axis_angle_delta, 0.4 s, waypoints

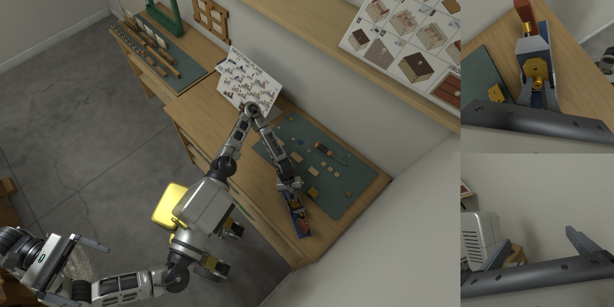R -39 -273 683, 97 6 -24, 8 -99 7, 110. L 366 288 59, 41 -35 -84, -90 -33 -30, 20. Base. Camera 314 -164 1321, -23 41 -88, 93 37 -7

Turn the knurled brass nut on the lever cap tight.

right position: 0.0 0.0 0.0
left position: -0.1 0.0 -0.1; rotation: 0.43 -0.55 -0.71 46.7; gripper: 1.5
base: 0.0 0.0 0.0
